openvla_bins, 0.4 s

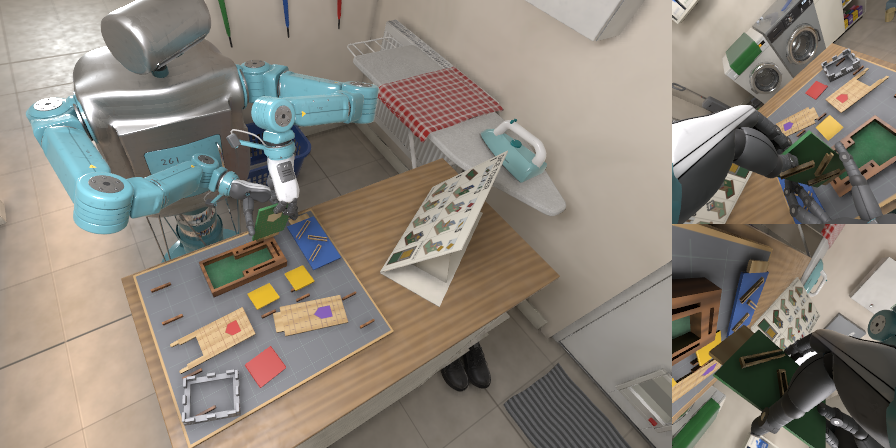R -160 -3 962, 49 83 -28, 83 -34 43, 96, tips 15 -12 123, 21 106 124, 4 106 125. L -135 -41 889, -25 46 85, -49 -82 30, 0, tips 16 -37 124, 22 -52 126, 5 -53 126. Base. Camera 1814, 12 -60 -79

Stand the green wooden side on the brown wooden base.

155 117 140 128 128 128 255 128 128 128 128 128 128 128 128 128 128 128 128 128 128 128 0 128 128 128 128 128 128 128 128 128 128 128 128
